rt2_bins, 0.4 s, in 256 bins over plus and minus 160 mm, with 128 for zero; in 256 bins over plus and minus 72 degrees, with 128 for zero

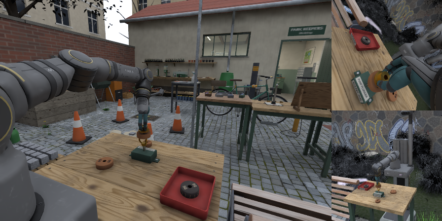R 524 5 139, 1 0 -100, -93 -37 -1, 22, tips 15 22 104, 19 56 105, 4 57 105. Base. Camera 0 -298 361, 90 36 -25, 38 -92 2

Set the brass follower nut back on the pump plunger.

0 127 128 129 128 128 118 230 127 127 128 128 128 128 128 128 128 128 128 128
